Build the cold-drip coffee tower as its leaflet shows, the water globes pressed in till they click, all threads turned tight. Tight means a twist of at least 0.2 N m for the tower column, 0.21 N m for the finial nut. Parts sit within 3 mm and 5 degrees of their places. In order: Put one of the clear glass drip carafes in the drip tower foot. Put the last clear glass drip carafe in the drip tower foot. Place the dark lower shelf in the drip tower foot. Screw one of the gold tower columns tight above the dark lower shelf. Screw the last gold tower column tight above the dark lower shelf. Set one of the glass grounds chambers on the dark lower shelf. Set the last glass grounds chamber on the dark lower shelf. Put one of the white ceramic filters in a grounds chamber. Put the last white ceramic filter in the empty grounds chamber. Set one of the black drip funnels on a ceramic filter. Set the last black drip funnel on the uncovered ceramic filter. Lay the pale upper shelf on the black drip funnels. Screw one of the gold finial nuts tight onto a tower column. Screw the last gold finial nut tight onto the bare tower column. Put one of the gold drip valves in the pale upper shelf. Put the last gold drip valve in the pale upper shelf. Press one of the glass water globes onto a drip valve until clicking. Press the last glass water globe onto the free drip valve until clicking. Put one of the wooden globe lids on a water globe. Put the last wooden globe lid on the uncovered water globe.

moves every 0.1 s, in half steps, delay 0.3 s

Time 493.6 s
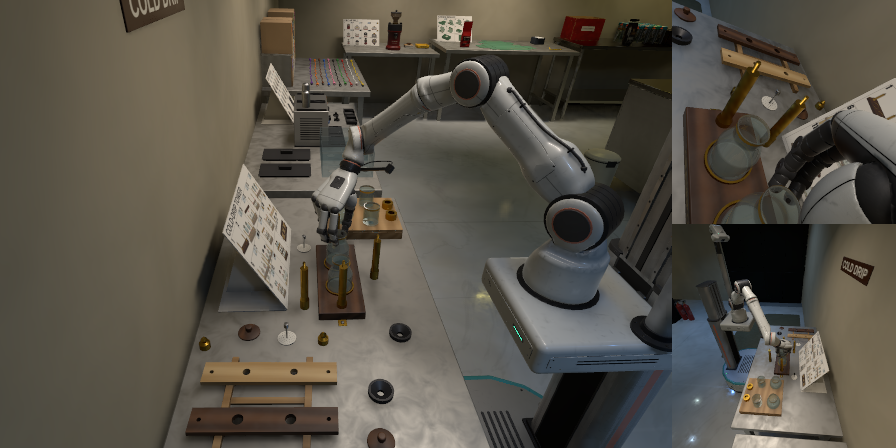C532 R506674520501600499441500419039t522535676i534596678m509594678r486561579l469560572e579551488

R499508496498500499500
R499510498498500499500
R501510498
R502508499
R501506498
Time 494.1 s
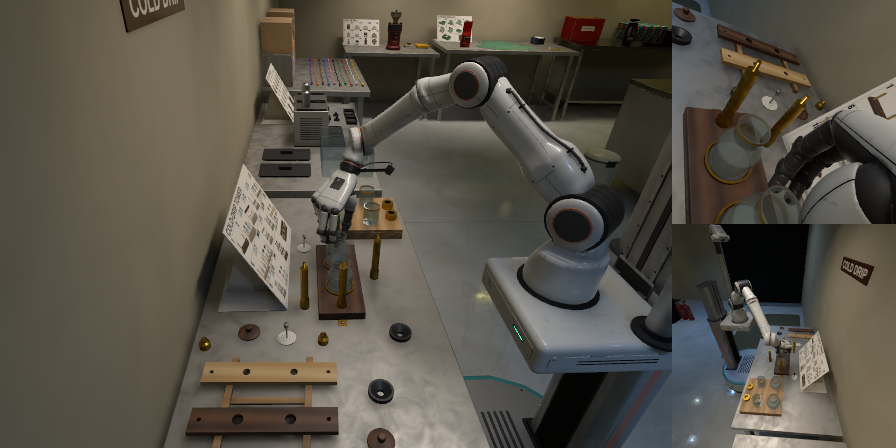C532 R506675519501600499441499419039t522535676i534596678m509594678r486561579l469560572e579552489

R501504498
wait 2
Rt501509498i499495499m500496499
Rt501500500i500499500m500499500
Rt500499500i500501500m500501500
Rt500499500i500502500m500502500
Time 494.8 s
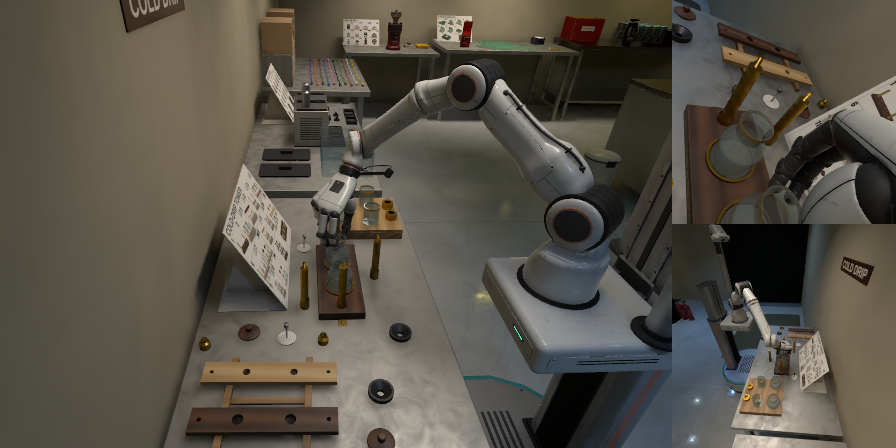C532 R506678519501600498441499419040t522534676i534596678m509595678r486561579l469560572e578553490

Rt500499500i500503500m500503500
Rt500498500i500503500m500503500
R502498499t500493500i500507500m500509500r500497504l501498505
Rt500495500m500507500r500495505l500498504
Rt500497500r500498509l501497508
Rr500499505l500499504
R501490498t500496500i500504500m500505500r500500504
R501478498r500500503l500500502
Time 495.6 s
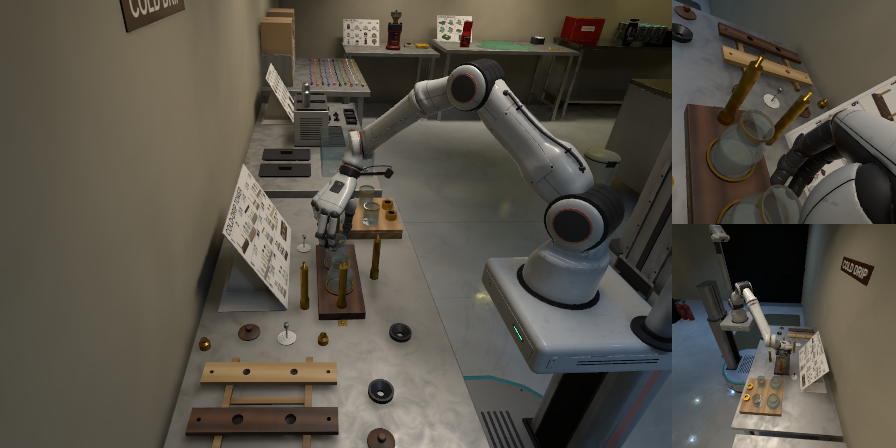C532 R506678519501600498441499419055t522528677i534604678m509604678r486558583l469558575e578553490

R501462496r500500503l501500502
R500448492r500500503l501500502
R497444482t500497500i499503500m500503500r500500503l501500502
R494450472500498500500r500500503l500500502
R491462459499496498500t500498500
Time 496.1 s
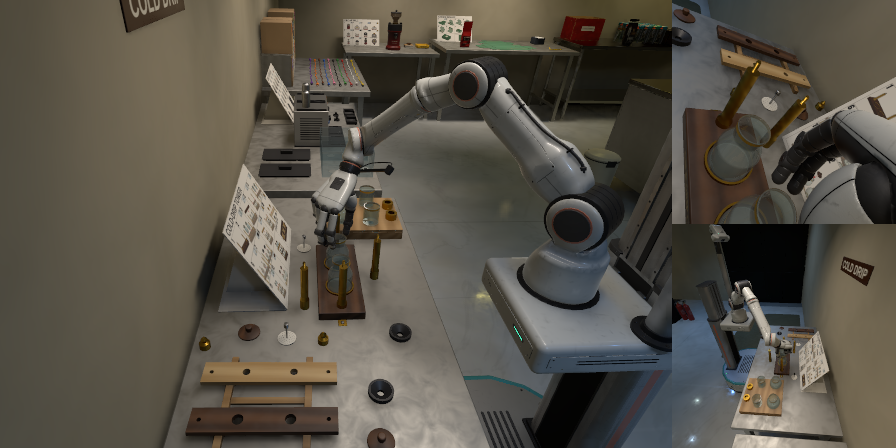C532 R506674519501600498441499419064t521524676i534608678m509609678r486557590l469557581e579551489

R487472445499494498500i500501500l500499501
R483480432500492500500l501499501
R481488422500492500500
R478496413500488500500
R476502407498486501500
